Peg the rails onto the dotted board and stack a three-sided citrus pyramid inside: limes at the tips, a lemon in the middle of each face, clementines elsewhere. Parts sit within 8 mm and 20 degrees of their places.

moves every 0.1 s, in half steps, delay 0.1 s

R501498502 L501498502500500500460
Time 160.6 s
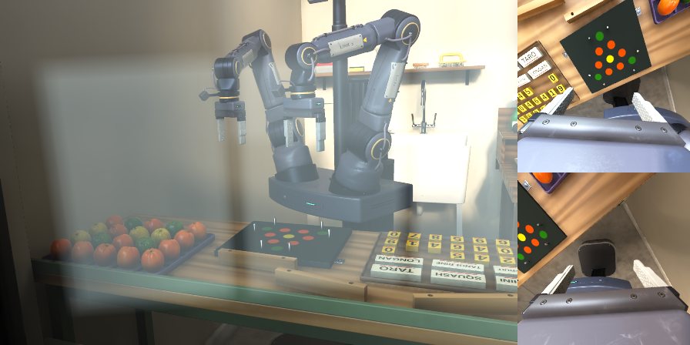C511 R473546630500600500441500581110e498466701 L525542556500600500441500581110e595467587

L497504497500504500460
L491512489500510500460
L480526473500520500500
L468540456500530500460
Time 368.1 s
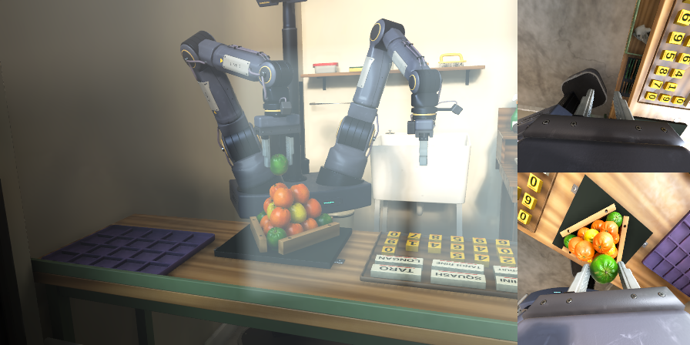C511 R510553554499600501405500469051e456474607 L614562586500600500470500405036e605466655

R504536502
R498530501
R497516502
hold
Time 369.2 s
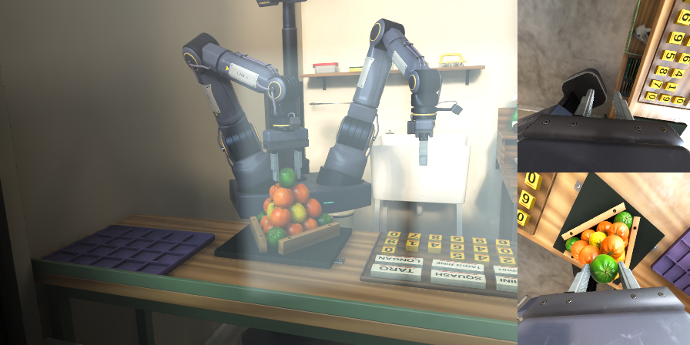C511 R513562554500600500405500469051e458476602 L614562587500600500470500405036e605466655

hold
hold
R499498503498500501511
hold
hold
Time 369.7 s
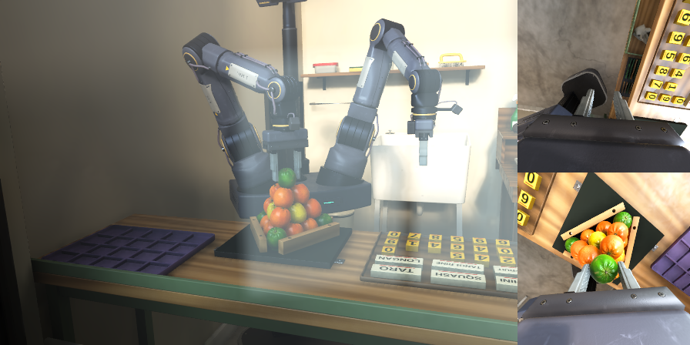C511 R513562554500600500405500469051e458476603 L614562587500600500470500405036e605466655

hold
hold
hold
R501490502
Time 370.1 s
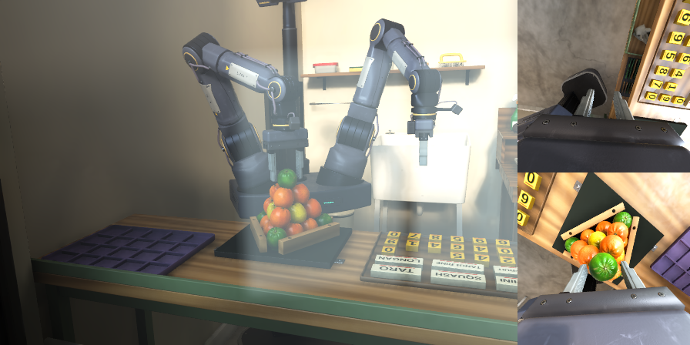C511 R513562554500600500405499469062e458476603 L614562587500600500470500405036e605466655

R501472502
R492448502
R475428500
R449432499
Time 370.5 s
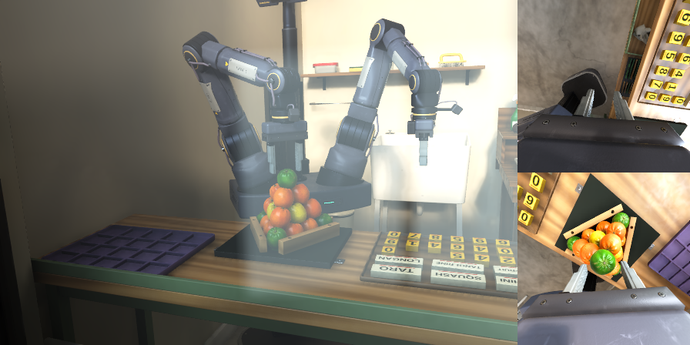C511 R512555554500600500405500469062e457475605 L614562586500600500470500405036e605466655

R418456498
R397482497
R390494496
R390498496
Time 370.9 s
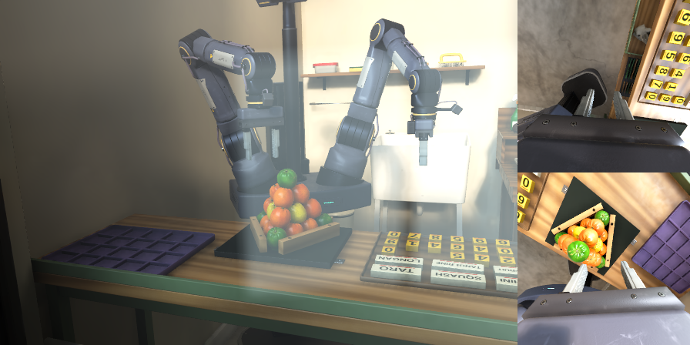C511 R495547553500600500405500469062e453472616 L614562587500600500470500405036e605466655

R388500497
R395500498500500500500
R406498496
R422498496
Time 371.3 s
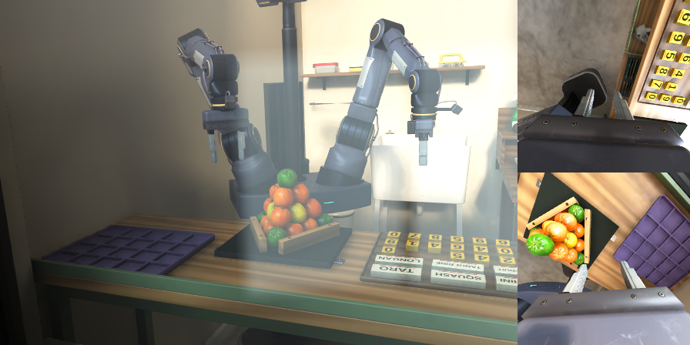C511 R472547552500600500405500469062e450470625 L614562587500600500470500405036e605466655

R449498499
R470498501
hold
hold
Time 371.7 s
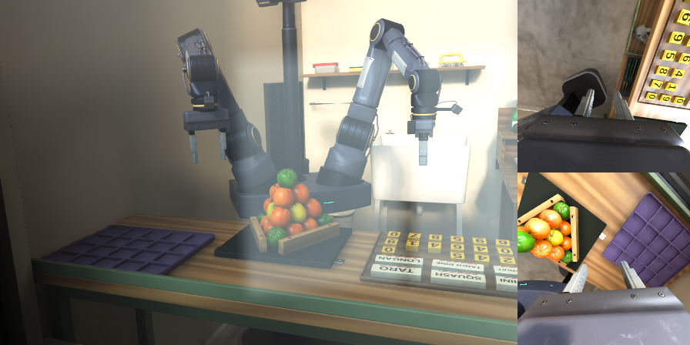C511 R463547552500600500405500469062e450470627 L614562587500600500470500405036e605466655

hold
hold
hold
R501500502
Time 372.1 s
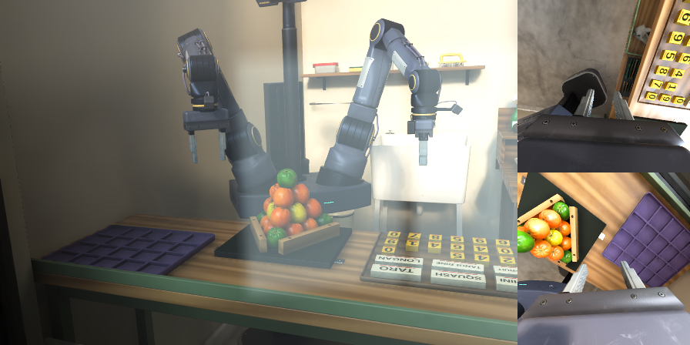C511 R463547552500600500405500469062e450470627 L614562587500600500470500405036e605466655

hold
hold
hold
hold
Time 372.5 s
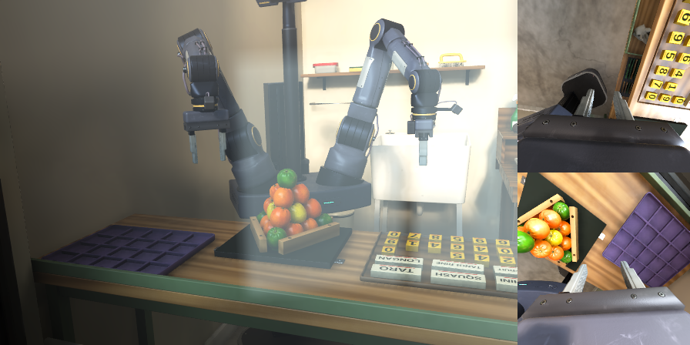C511 R463547552500600500405500469062e450470627 L614562587500600500470500405036e605466655

done
